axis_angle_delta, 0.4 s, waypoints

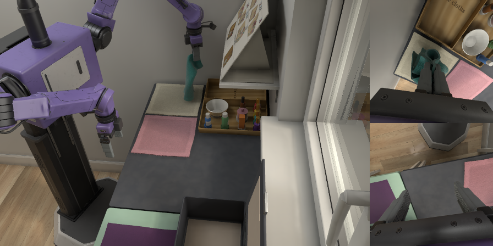R 351 -70 951, 0 0 -100, -34 94 0, 92. L 371 524 988, 0 1 -100, 65 -76 0, 8. Base. Camera 1075 -710 1829, -41 63 -66, 87 49 -7

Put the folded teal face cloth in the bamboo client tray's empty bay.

right position: 0.0 0.0 0.0
left position: 3.4 1.9 -2.9; rotation: 0.60 -0.78 -0.16 25.2; gripper: 0.6
base: 0.0 0.0 0.0
